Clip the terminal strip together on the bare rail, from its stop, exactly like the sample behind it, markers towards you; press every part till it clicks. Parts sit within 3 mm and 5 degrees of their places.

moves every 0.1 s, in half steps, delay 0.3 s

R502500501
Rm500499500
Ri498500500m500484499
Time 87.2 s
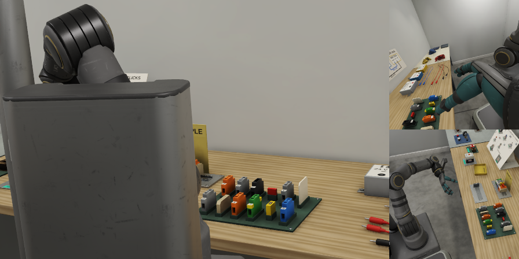C514 R477561563570553549558498419081t513490603i518589604m503590605e454518490

Ri496500500m500463488
Ri496500500m501452468
Ri497500500m502462462
Rm502482471
hold
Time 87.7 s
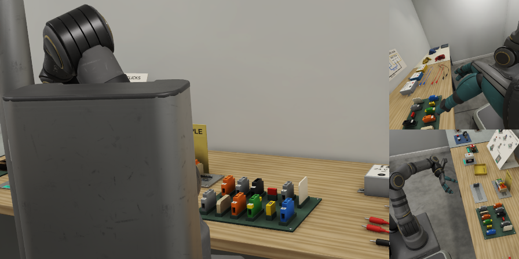C514 R477561563570553549558498419074t513490603i515589604m503564600e454518490

Rm500498494
Rm500500496
Rm500500497 B501504500
B504515500
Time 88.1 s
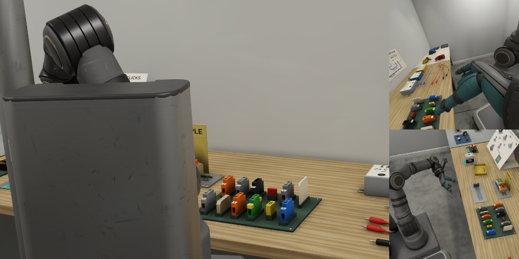C514 R477561563570553549558498419061t513490603i513589604m505537566e454518490

B508530500
B512545500
B515554500
B516559500
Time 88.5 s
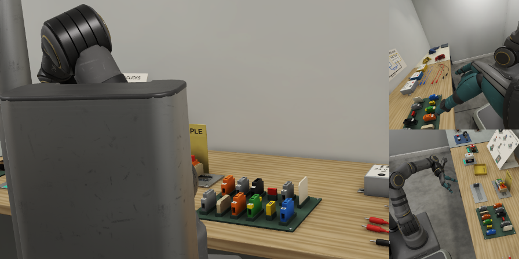C514 R474561564569553549558499419061t513489603i513589604m505537563e452518491

B516558499
B514553499
B512543500
B508530500
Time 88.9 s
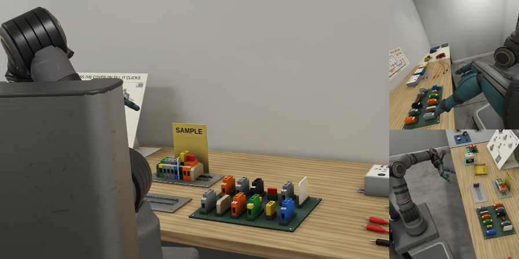C514 R451561577570553549558498419061t513489603i513589604m505537563e428518504

B504514500
hold
R505498497
hold
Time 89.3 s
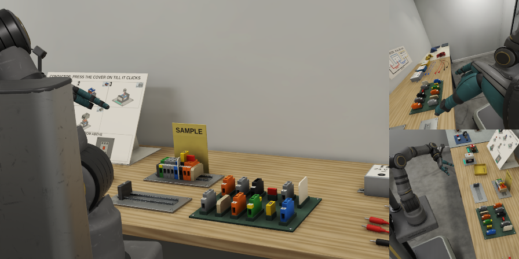C514 R439562584570553548558498419061t513489603i513589604m505537563e416518511

hold
hold
hold
R521510501t500502501i500498501
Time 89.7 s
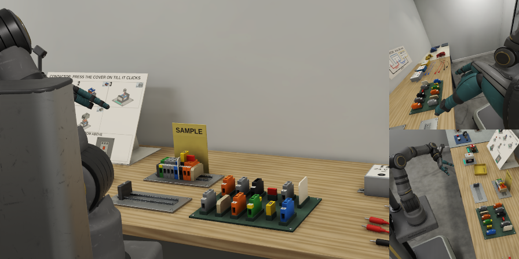C514 R439561583570553549558498419061t513489603i513589604m505537563e416518510

R540524502t500505501i499496501
R571544504
R593558507t500505501i500495501
R610568509i500498500
R617572507t500503500
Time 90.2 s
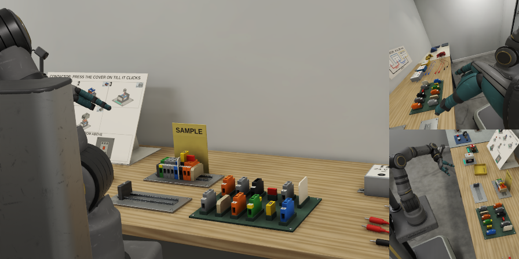C514 R443564583570553549558498419057t513492604i513585605m505537563e417518511

R619574507t500500501i500503499e495510528
R615574506498498500500t500505501i500498500m500500498
R599560506493488498500t500500499i500503499m500500499
R578546505484476496500t500506501i500499500m500500499
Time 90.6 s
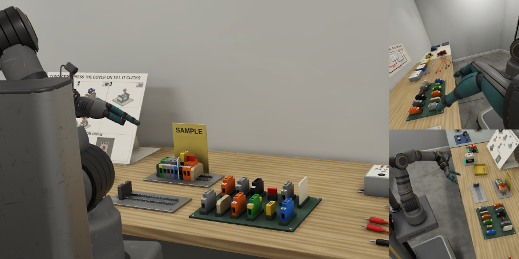C514 R461575585570553548558498418048t513497605i513578607m505537563e419518514

R558534502478466495500t500498499i500508498m500500501
R548528502474462494500t500502500i500505499
R544524501474460494500t500508500i500497500m500500499
R542524502473460492500t500498500i500504499m500500501
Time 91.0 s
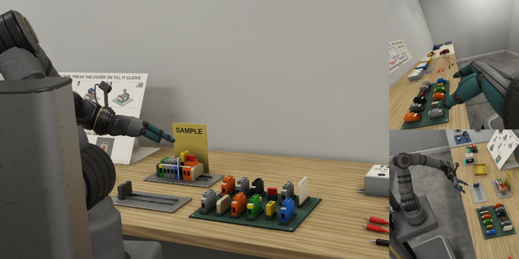C514 R476585586567554551564493423044t513500605i513575607m505537561e419519518

R540522502474460494500t500505500i500499500m500500499
R540522502473460492500t500494499i500510498m500500501e511494493
R540520502473460492500t500501500i500505499
R540520502473460492500t500507500i500497500m500500498
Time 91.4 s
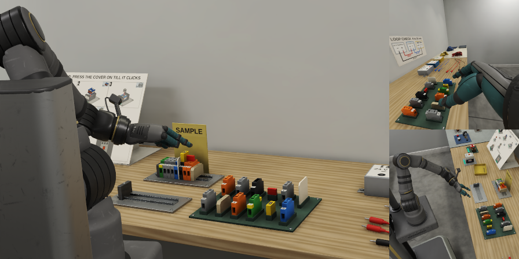C514 R483589586557560556579480442042t513502605i513575607m505537562e422517516

R538520503473462492500t500516500i500485501
R538520503473462492500t500515500m500500497
R538520503473460492500t500490499i500508498m500500502
R538520503474460494500
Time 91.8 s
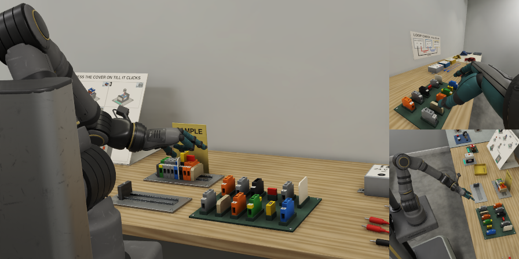C514 R489593587546567558589469466040t513504605i513577607m505537561e424516516

R538520503474460494500
R536520503474460494500
R536520503473460492500
R536520503473460492500
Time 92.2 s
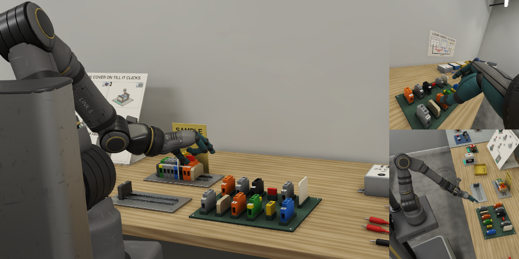C514 R494596587538573557592462488040t513504605i513576607m505537562e425516517

R536520503473460492500
R536520503473460492500
R538518505473460492500
R538520505473460492500
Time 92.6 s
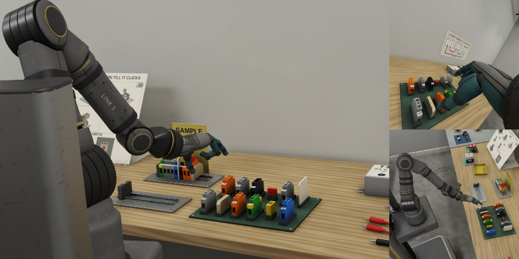C514 R500600588528580553590459516049t513497604i513582605m505537563e431515518

R539520507473460492500
R536522505473460492500
R536522505473460492500
R538522505473458492500
